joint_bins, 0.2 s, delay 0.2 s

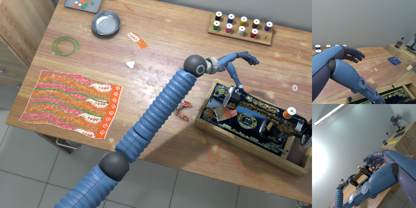R joints 51 40 -21 127 -121 52 -77, 661 -101 496, 14 99 -6, 99 -14 0, 116, tips 15 -27 139, 23 111 142, 6 111 142, -11 111 137. L joints 59 21 6 53 48 -55 30, 1072 473 192, 47 -75 -47, -85 -53 0, 116, tips 15 27 139, 23 -111 143, 6 -111 142, -11 -112 138. Torso joints 324. Camera 512 182 1337, 15 31 -94, 86 -50 -2

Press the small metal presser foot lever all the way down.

128 128 128 128 128 128 128 255 128 128 128 128 128 128 128 128 128 128 128 128 128 128 128 128 128 128 128 255 128 128 128 128 128 128 128 128 128 128 128 128 128
